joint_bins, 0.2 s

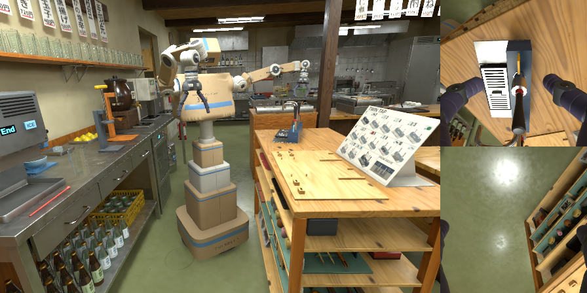R joints 129 6 -143 50 -84 58 28, 488 -282 1140, 0 0 -100, 0 100 0, 126, tips 0 -74 146, 0 74 147. L joints 158 67 129 22 35 101 -3, 194 756 1123, 7 -18 -98, 80 59 -6, 60, tips 0 38 146, 0 -38 147. Torso joints 527. Base. Camera 1473 -679 1296, -84 45 -30, 48 87 -4

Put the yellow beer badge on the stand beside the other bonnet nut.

done
